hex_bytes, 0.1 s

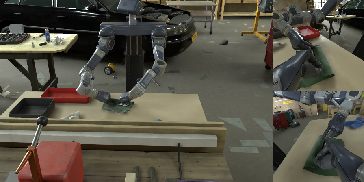R -213 884 1748, 20 71 67, 96 0 -29, 0, tips 15 39 125, 17 51 126, 6 45 63, -10 43 56, -22 42 51. L -69 883 1706, 13 83 54, 96 4 -29, 0, tips 15 -41 125, 24 -49 125, 5 -50 126, -10 -43 56, -22 -42 51. Base. Camera 1744, 0 43 90, 100 1 0

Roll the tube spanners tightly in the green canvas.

7D88027F07FF838800FED8008008008008008008008008008008008008008008007E28007FE7EB7C4802FFF800800800800800800800800800800800800800800800800800800
